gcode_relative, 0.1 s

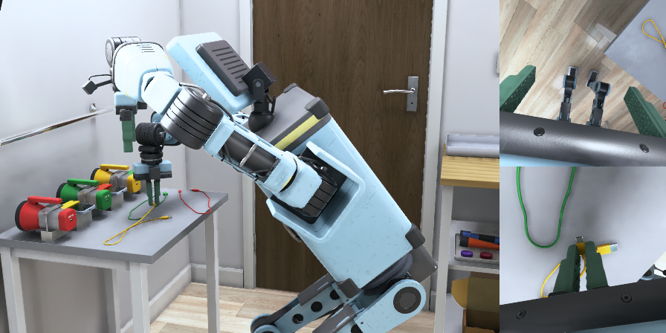R 459 -294 52, 0 5 -100, -97 -23 -1, 9. L 491 106 322, 0 0 -100, 0 -100 0, 110. Base. Camera 381 1585 621, -11 -96 -24, -99 12 -1

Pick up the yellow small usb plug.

T1 G91 G1 X8.5 Y7.1 Z3.4 A-0.5 B-0.6 C3.8 S0.1
